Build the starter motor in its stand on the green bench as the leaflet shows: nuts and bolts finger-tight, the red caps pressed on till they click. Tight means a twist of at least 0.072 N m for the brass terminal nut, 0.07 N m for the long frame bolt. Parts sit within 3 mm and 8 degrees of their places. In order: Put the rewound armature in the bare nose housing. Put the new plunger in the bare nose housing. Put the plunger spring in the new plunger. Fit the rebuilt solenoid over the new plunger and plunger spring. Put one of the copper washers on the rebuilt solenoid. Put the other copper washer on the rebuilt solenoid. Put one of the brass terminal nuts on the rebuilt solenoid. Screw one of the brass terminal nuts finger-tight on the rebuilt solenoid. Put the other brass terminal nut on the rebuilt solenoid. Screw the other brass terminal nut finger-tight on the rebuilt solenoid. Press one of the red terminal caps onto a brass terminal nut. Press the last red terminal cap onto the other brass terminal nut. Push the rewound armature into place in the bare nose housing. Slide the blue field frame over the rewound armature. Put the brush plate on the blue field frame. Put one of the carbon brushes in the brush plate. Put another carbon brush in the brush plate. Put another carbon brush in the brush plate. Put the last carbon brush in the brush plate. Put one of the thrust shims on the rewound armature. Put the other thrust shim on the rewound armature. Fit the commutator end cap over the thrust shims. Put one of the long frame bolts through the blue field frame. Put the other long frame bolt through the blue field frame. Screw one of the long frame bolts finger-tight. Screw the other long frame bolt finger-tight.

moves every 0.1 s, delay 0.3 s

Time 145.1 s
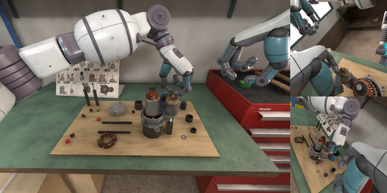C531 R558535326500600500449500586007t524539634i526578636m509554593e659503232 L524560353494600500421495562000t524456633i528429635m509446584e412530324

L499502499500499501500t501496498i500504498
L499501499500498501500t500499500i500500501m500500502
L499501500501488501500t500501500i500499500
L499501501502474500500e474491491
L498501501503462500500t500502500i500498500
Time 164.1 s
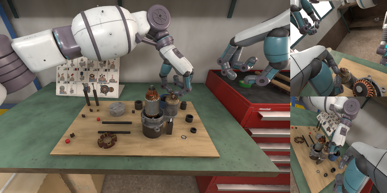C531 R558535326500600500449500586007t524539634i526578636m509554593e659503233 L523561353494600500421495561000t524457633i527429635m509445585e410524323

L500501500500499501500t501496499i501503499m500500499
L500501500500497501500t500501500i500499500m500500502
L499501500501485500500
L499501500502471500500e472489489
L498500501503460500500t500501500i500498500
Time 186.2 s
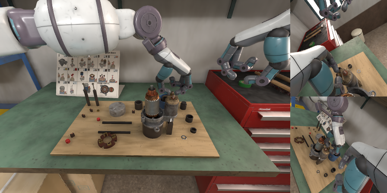C531 R558535326500600500449500586007t524539634i526578636m509554593e659503232 L522561354493600500401493490004t525459633i527424635m509446591e394510314

hold
L501500500
hold
hold
hold
L500494500
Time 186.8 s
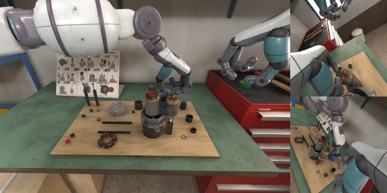C531 R558535326500600500449500586007t524539634i526578636m509554593e659503233 L523561354493600500401493490004t524459633i527424635m509446592e394510314

L499487500
L497478501500498500500e499487495
L492474503500496500500e495484492
L479478508501494500500e485488488
L466488512502491500500e475495485
L456500516503488500500e467499481
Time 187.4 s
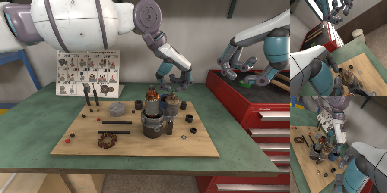C531 R558535326500600500449500586007t524539634i526578636m509554593e659503232 L522555354493600500401493488004t524459633i527424635m509446592e394505312

L451506518503486500500e464500478
L450511518503485500500e464502477
L451512518504484500500e465503476
L452513517504483501500e469502477
L452513517504482501500e472501477
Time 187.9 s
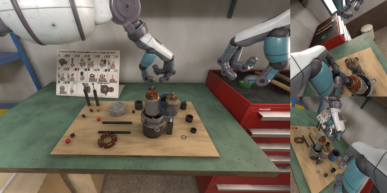C531 R559535326500600500449500586007t524539634i526578636m509554593e660504233 L503553361493600503405494469004t524459633i527424635m509446592e378505302

L453513517504482502500e474502478
L453513518504482502500e476503479
L453513518504482502500e479504481
L453513518504482502500e481504482
L452514518504483503500e483503483
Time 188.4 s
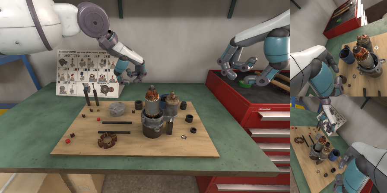C531 R559535326500600500449500586007t524539634i526578636m509554593e659504233 L478559371491599507419496442004t524459633i527424635m509446592e363506291

L452513518504483503500
L452513518504484503500
L453515518503485503500e487508488
L456516517502487503500e490508491
L462518515502489502500e492508493
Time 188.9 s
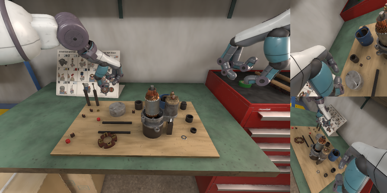C531 R558535327500600500449500586007t524539634i526578636m509554593e659504233 L453566380485598509441499419004t524459633i527424635m509446592e354510283

L474520510502493502500e494507495
L486519505501496501500
L495512502
L499505501
hold
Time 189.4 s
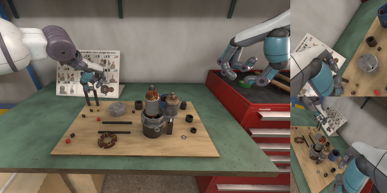C531 R559535326500600500449500586007t524539634i526578636m509554593e660503233 L435575387481598509457500410004t524459633i527424635m509446592e350513279

L501500499500500501500
hold
L500500500
L500502500t500502500i499498500
L500510500t500505500i499495500
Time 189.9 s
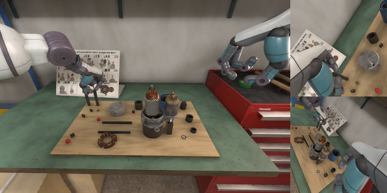C531 R558535326500600500449500586007t524539634i526578636m509554593e659503233 L434577388480597509458500409004t524459633i527424635m509446592e350514280

L500520500t500505500
L500528500
L500530500e499511503
L500530499e499509502
L500529499e499509502
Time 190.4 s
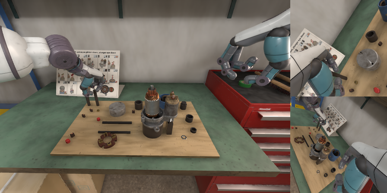C531 R558535326500600500449500586007t524539634i526578636m509554593e659503233 L434582388479597509458499409010t524463633i526419635m509446592e350517281

L500530500e500512504
L500530500e499512503
L500527500e500510503
L500522500e500507502
L500516500e500507502
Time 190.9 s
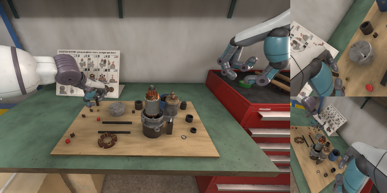C531 R558535327500600500449500586007t524539634i526578636m509554593e659503233 L434597388479597509458499409011t524464633i526419635m509446592e350522282

L500509500e500504501
L500505500e500500500
hold
hold
L500500500
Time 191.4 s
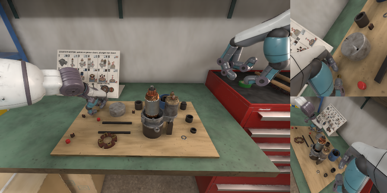C531 R558535327500600500449500586007t524539634i526578636m509554593e659504233 L434606388480597509458500409011t524464633i526419635m509446592e351525284

Lt500498500i500501500
Lt500494500i501505500
Lt500495500
Li500505500
Lt500499500i500504500
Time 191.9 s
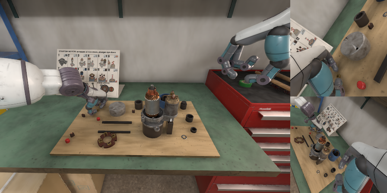C531 R558534326500600500449500586007t524539634i526578636m509554593e659503233 L434606387480597509458500409009t524462633i526421635m509446592e351524283

Lt500499500i500504501
Lt500498500i501504500
Lt500496500i501505500
Lt500496500i501505500
Lt500500499i500501500
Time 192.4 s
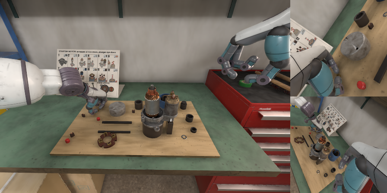C531 R558534326500600500449500586007t524539634i526578636m509554593e659503233 L434606387480597509458500409001t524458633i527427636m509446592e351524283

Lt500498498i500502498m500500499
Li500503498m500501496
Lt501496499
Li501504499m500500496
Li501504498m500500496
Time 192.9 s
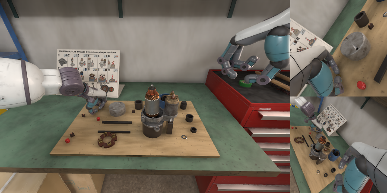C531 R558534326500600500449500586007t524539634i526578636m509554593e659503233 L434606387480597509458500409000t524457633i527429635m509446591e351524283

Lt501496498m500500496
hold
L500500500m500500496
L500495500
L501487499m500500496
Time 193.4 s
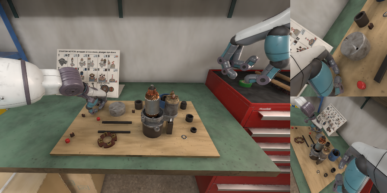C531 R558534326500600500449500586007t524539634i526578636m509554593e659503233 L434606387480597509458500409000t524457633i527429635m509446585e351524283

L506475497500501500500
L513465494500503500500m500499498
L524460490500504500500e505482501
L532461486500505500500e508480504
L538464484500506500500m500499499e510480506
